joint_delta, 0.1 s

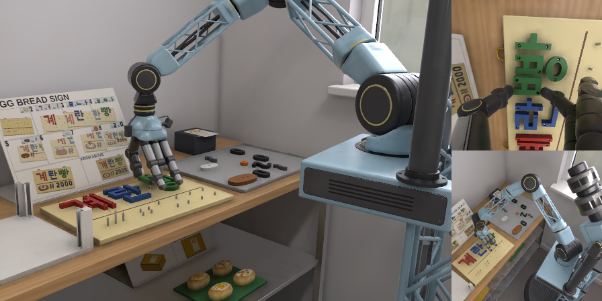R joints 24 53 51 104 -54 51 -118, 706 136 55, 0 -2 -100, -99 14 -1, 52, tips 0 -38 176, 30 110 169, 0 38 178, -30 110 169. Torso joints 531. Camera -266 1140 490, 55 -80 -25, -82 -58 3

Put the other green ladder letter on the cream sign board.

R496501497499499501503486t500503499i500506495m500495499r500506495
